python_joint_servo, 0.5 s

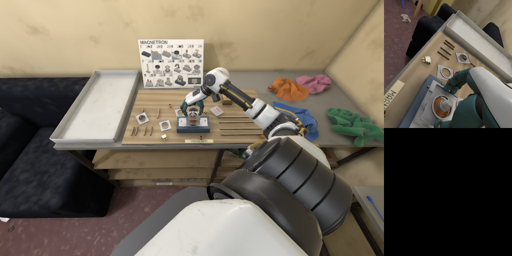R joints 6 55 102 82 -75 -39, 427 -387 124, -2 4 -100, 65 76 1, 54, tips 14 13 125, 23 81 126, 7 83 125, -10 42 56, -22 42 51. Torso joints 442. Base. Head -41 53. Camera 47 -54 677, 45 -39 -80, -65 -76 0
arm.servo_j([0.109, 0.968, 1.788, 1.432, -1.302, -0.673])
arm.gripper.move(0.054)
arm.move_thumb(0.014, 0.013, 0.125)
arm.move_index(0.023, 0.081, 0.126)
arm.move_middle(0.007, 0.083, 0.125)
arm.move_ring(-0.010, 0.042, 0.056)
arm.move_little(-0.022, 0.042, 0.051)
torso.move(0.442)
base.move(0.000, 0.000, 0.000)
head.move(-0.710, 0.926)

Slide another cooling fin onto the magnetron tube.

arm.servo_j([0.103, 0.904, 1.739, 1.382, -1.302, -0.728])
arm.gripper.move(0.039)
arm.move_thumb(0.016, 0.027, 0.123)
arm.move_index(0.023, 0.075, 0.125)
arm.move_middle(0.006, 0.076, 0.124)
head.move(-0.709, 0.926)
